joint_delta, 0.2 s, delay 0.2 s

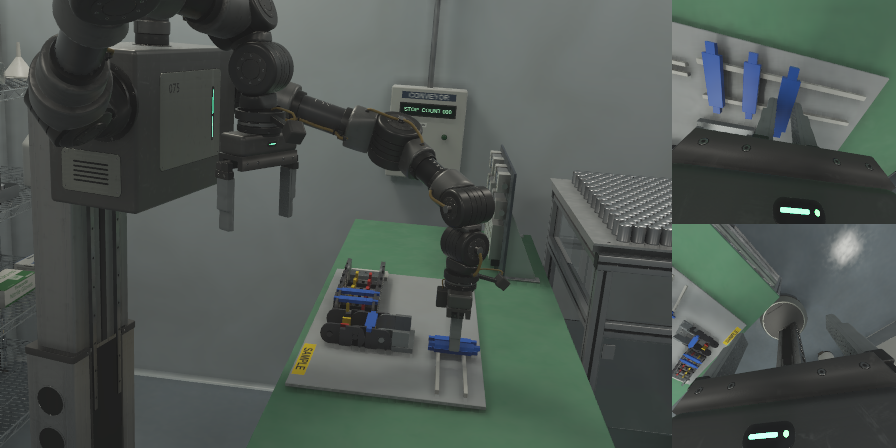R joints 131 41 -110 135 -74 27 -158, 391 -260 408, 0 0 -100, -33 -94 0, 110. L joints 78 15 -108 53 -66 3 -38, 620 218 67, 0 0 -100, 19 -98 0, 21. Torso joints 930. Base. Camera 839 -1237 687, -31 92 -26, 94 33 6

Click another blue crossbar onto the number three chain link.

R499498500501501498503500 L538656525764464442592479 T501 B500500500
